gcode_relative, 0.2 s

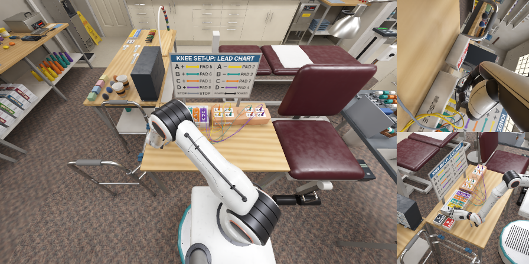R 708 341 91, 73 -62 -28, 64 77 -3, 0, tips 25 55 155, 26 80 157, 9 64 89, -14 61 79, -32 60 72. Base. Head 0 54. Camera 14 159 858, 58 0 -81, 0 -100 0

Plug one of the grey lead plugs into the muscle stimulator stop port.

G91 G1 X-1.7 Y-0.8 Z-1.5
